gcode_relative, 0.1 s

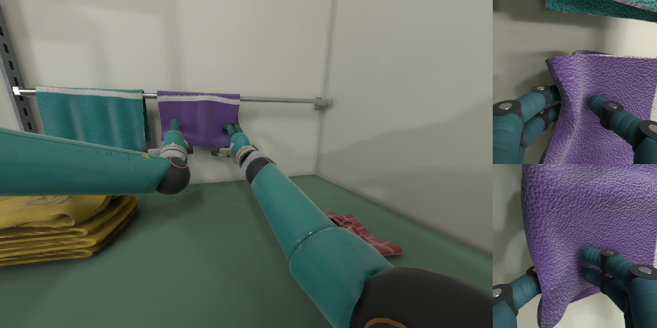R 751 -95 1047, 93 20 30, -30 -5 95, 20, tips 0 -22 145, 12 14 146, -12 15 146. L 755 53 1053, 96 4 29, -29 -1 96, 20, tips 0 22 145, 12 -14 146, -12 -15 146. Base. Head -14 14. Camera 199 -23 1086, 94 -24 -24, -24 -97 0

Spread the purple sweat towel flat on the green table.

T1 G91 G1 X0.0 Y0.0 Z-0.5 A0.0 B0.0 C0.0 S0.0
T1 M100 (thumb) 0.0 7.8 -3.7
T1 M100 (index) 0.0 -5.6 -2.7
T1 M100 (middle) 0.0 -6.2 -2.7
T2 G91 G1 X0.4 Y-0.4 Z-0.6 A0.0 B0.0 C0.0 S0.0
T2 M100 (thumb) 0.0 -7.0 -3.2
T2 M100 (index) 0.0 5.3 -2.4
T2 M100 (middle) 0.0 5.6 -2.4
